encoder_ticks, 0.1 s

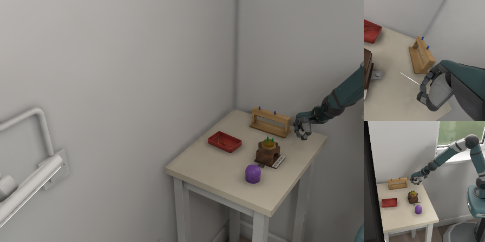R joints 13 20 122 -2 13, 582 -94 30, 10 12 -99, 92 -39 5, 0, tips 18 36 106, 19 53 108, 6 43 66. Torso joints 473. Camera -292 991 923, 72 -46 -51, -56 -82 -5
2192,2276,3431,2026,2197,0,18,36,106,19,53,108,6,43,66,473

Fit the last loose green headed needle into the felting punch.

2160,2228,3418,2077,2065,0,18,41,104,20,48,105,6,43,64,473
